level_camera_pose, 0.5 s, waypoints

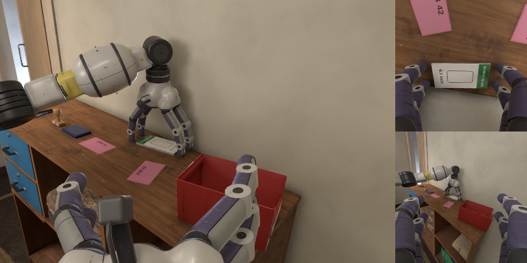R -34 246 333, 0 7 100, 99 -16 1, 202, tips 29 -117 235, 29 116 235, -29 116 235, -29 -116 235. L -118 492 1001, 2 100 3, -88 0 47, 195, tips 29 110 235, 29 -110 235, -29 -110 235, -29 110 234. Camera 1472, 2 41 91, 100 -5 0
R491561333500507600599484501202t500500500i500500500m500500500r500500500 L470623500502600503412500547195t500500500i500500500m500500500r500500500

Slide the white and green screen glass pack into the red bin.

R492562333 L471623501502600504412500547170t500487500i500512500m500512499r500487500
